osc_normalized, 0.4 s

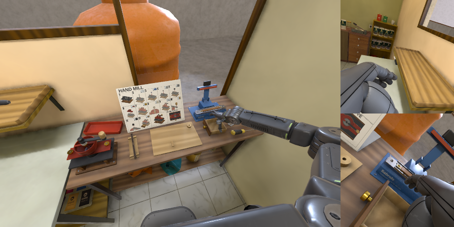R 553 -374 89, -1 0 -100, 100 2 -1, 81, tips 12 -31 89, 17 110 90, 4 110 91, -11 110 88, -26 105 70. L 399 420 481, 79 25 -56, 30 -95 0, 81, tips 13 10 103, 18 -89 104, 3 -89 105, -11 -90 102, -24 -88 86. Base. Head -9 46. Camera 132 -13 669, 69 -10 -72, -15 -99 0

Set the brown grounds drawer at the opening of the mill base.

[0.098, 0.043, -0.057, 0.000, 0.000, 0.000, -1.00, 0.000, 0.000, 0.000, 0.000, 0.000, 0.000, 0.000, 0.000, 0.000, 0.000, 0.000, 0.000, 0.000, 0.000, 0.000, 0.000, 0.000, 0.000, 0.000, 0.000, 0.000, -1.00, 0.000, 0.000, 0.000, 0.000, 0.000, 0.000, 0.000, 0.000, 0.000, 0.000, 0.000, 0.000, 0.000, 0.000, 0.000, 0.000, 0.000, 0.000, 0.000, 0.000]
